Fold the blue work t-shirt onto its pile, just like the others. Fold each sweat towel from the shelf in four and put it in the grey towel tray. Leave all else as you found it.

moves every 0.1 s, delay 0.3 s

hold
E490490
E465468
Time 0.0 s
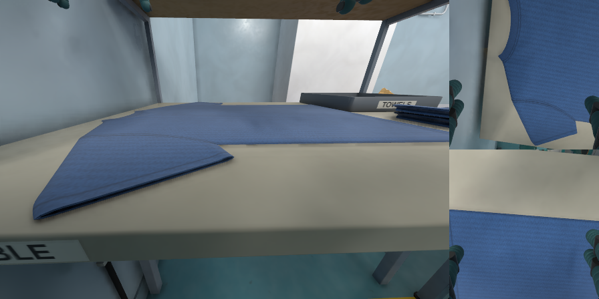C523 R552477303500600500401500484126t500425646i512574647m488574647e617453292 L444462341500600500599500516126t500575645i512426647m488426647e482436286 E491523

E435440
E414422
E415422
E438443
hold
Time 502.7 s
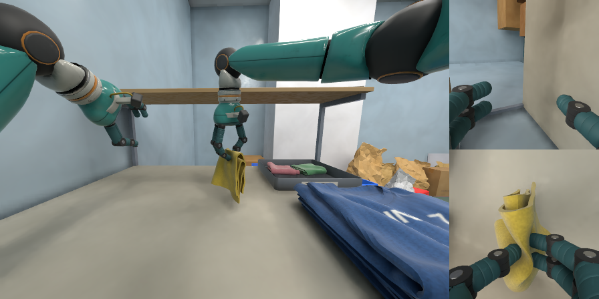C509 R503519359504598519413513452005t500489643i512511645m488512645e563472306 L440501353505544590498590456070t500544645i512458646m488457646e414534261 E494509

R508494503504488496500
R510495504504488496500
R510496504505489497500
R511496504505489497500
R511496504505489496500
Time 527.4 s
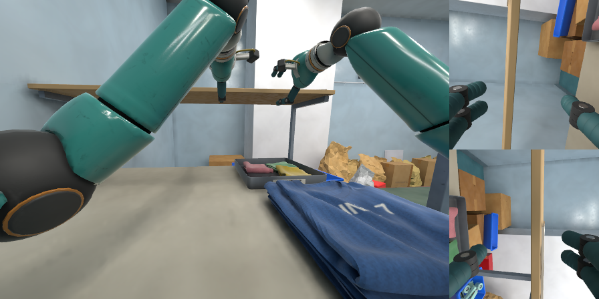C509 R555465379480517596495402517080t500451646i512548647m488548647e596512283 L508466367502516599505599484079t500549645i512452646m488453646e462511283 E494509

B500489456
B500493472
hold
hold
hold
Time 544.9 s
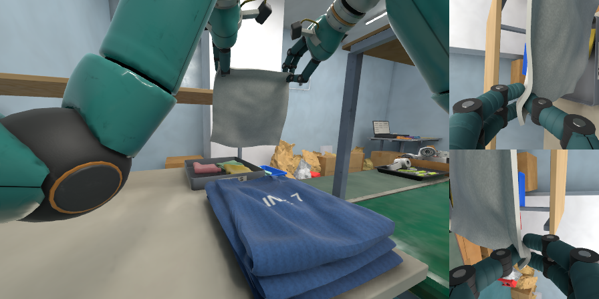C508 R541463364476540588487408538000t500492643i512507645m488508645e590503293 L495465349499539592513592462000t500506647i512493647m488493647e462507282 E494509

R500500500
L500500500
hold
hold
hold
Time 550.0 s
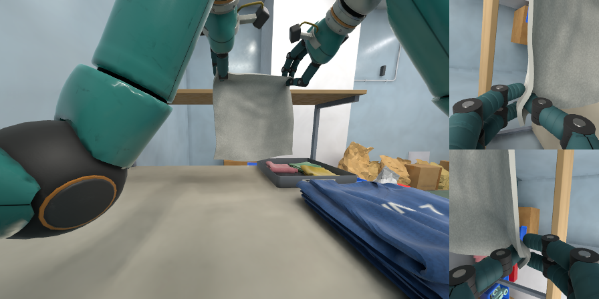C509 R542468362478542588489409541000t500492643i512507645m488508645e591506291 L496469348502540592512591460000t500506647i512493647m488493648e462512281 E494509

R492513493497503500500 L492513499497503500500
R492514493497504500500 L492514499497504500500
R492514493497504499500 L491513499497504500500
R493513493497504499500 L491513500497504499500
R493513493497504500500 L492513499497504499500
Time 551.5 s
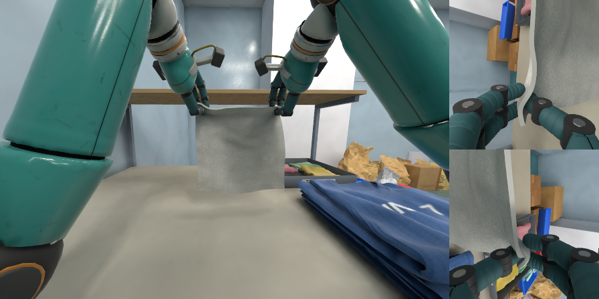C509 R530490350499555583497417555000t500492643i512507644m488508645e580514292 L483491346522554581503583444000t500506647i512493647m488493647e450527273 E494509

R497508496498502500500e512485504 L496508499498502499500
R498506497498501500500e508490503 L497506500498501500500
R499503498499501500500e504494502 L498503500499501500500
hold
hold
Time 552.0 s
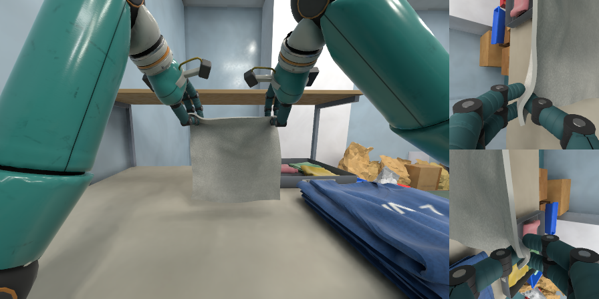C509 R528495347503558581499419558000t500491643i512507644m488508645e584509293 L480496346526556579501581442000t500506647i512493647m488493647e448530271 E494509

hold
hold
hold
hold
L501500500
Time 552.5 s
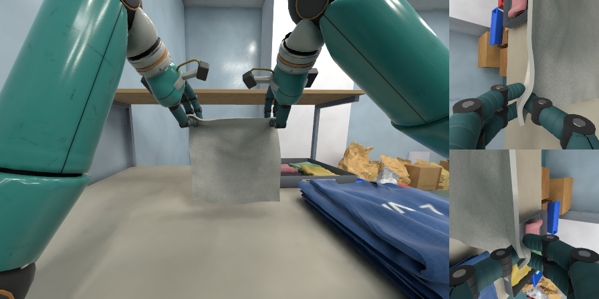C509 R528496347504559581499419559000t500491643i512506644m488508645e584508294 L480497346527557578501581441000t500506647i512493647m488493647e448530271 E494509

hold
hold
hold
hold
Re503496501
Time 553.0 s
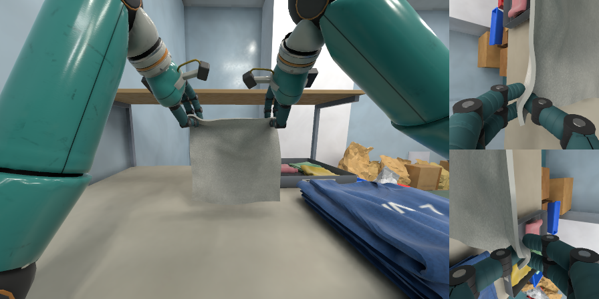C509 R528496347504559581499419559000t500491643i512506644m488508645e584508294 L480497346527557578501581441000t500506647i512493647m488493647e448530271 E494509

R500499500e511485502
R500499500e518475504
Re520470504
Re518469503
Re516468501
Re511479500
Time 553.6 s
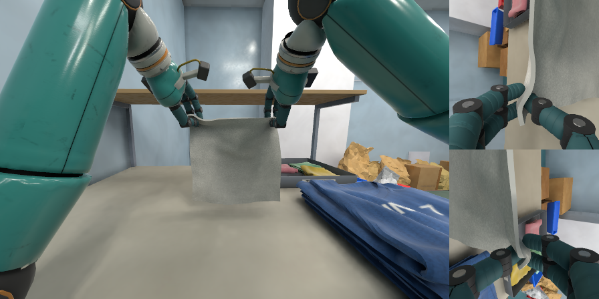C509 R527496347504559581499419559000t500491643i512506644m488508645e590499295 L480497346527557578501581441000t500506647i512493647m488493647e448530271 E494509

hold
hold
hold
hold
hold
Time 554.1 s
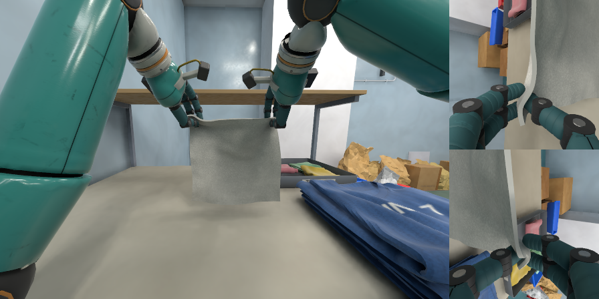C509 R527496347504559581499419559000t500492643i512506644m488508645e595490295 L480497346527557578501581441000t500506647i512493647m488493647e448530271 E494509

hold
R500502500 L500503500
R500505500 L500506500
R500508501 L499508500
R500509501499500500500 L499508501
R500510502 L499509502499500500500
R500511502499500500500 L500511502
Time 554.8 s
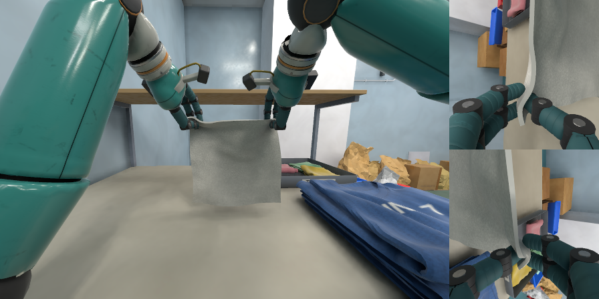C509 R527498347504559581499419559000t500491643i512506644m488508645e595492295 L480499346527557578501581441000t500506647i512493647m488493647e447532270 E494509

R500511503 L500512503499500500500
R500511505499500500500 L500512505499500500500
R500511509498500500500 L500511509499500500500
R500511513 L499511512498500500500
R500510515498500500500 L499510515498500500500
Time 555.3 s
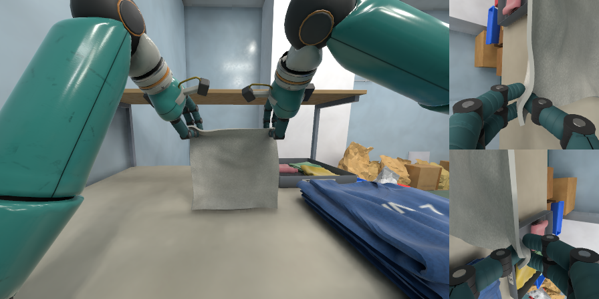C509 R527503348504560580499420560000t500491643i512506644m488508645e595494294 L480504348527558577501580440000t500506647i512493647m488493647e447534268 E494509

R500510515 L500510516
R499510515499500500500 L500510515499500500500
R500511514499500500500e499500500 L499510514
R500510513499500500500 L499510514499500500500
R500510513499500500500 L500510513499500500500
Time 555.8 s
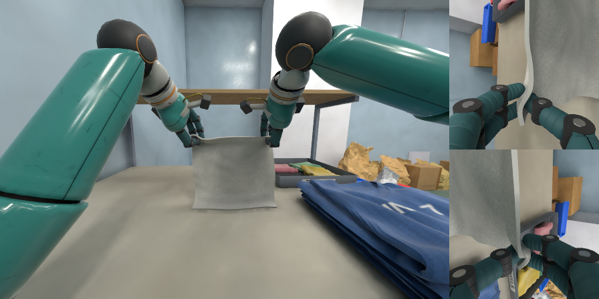C509 R527509356504563578499422563000t500491643i512506644m488508645e594496294 L479510355526560575501578437000t500506647i512493647m488493647e446533268 E494509

R500512513 L500510513499500500500
R500511513499500500500 L500510513499500500500
R500511513 L500511513499500500500
R500511513499500500500 L499512513499500500500
R500511513 L499512513499500500500
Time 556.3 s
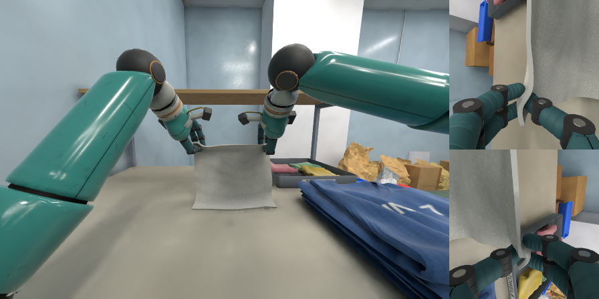C509 R527516364505565576499424565000t500491643i512506644m488508645e593498294 L479517363526562574501576435000t500506647i512493647m488493647e446532269 E494509

R500511513499500501500 L500512513499500500500
R500512513 L500512513499500500500
R500513513499500500500 L499512514499500499500
R500514513 L499512514499500499500
R500513513499500500500 L499513513499500500500
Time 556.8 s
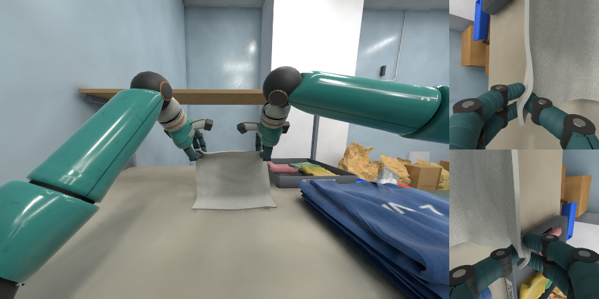C509 R527522371504566575500425566000t500491643i512506644m488508645e591500294 L479524370526564572501575434000t500506647i512493647m488493647e445531271 E494509

R500514511498500500500 L500514511
R500514508 L500514508499500500500
R500514504 L500514504
R500515501 L500515501
R500517498501500500500e503506497 L500517498501500500500
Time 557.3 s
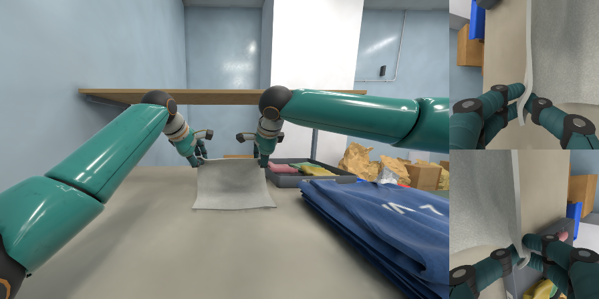C509 R527529377505568573499427568000t500491643i512506644m488508645e587502295 L479530376527565571501574432000t500506647i512493647m488493647e445529272 E494509

R500518496502500500500 L500518496502500500500
R501517495502500500500 L500517495502500500500
R500515494502499500500 L500515494502500500500
R500514492502500500500 L500514492502500500500
R500512490502500500500 L501513491502500500500
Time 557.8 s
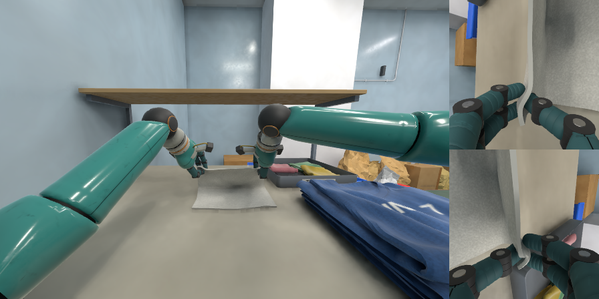C509 R527538376505566575499425566000t500491643i512506644m488508645e588506293 L479539375527564572501575434000t500506647i512493647m488493647e445534268 E494509

R500510490502500500500 L501511490502500500500
R501509489502500500500 L501509489502500500500
R500508488 L500508488
R500507488501500500500 L500507488501500501500
R500505490502500500500 L500505489
